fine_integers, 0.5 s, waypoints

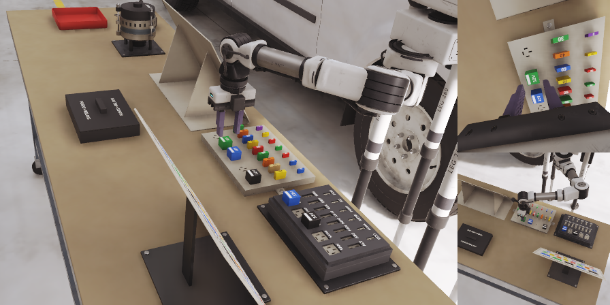R 695 -112 58, 0 0 -100, -100 0 0, 38. Base. Camera 1222 896 687, -40 -75 -52, -90 42 9
69469,-11175,5753,-22169,22240,88,3792,0,0,0

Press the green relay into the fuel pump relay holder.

69517,-11988,3920,-22175,22255,17,3792,1,5,2
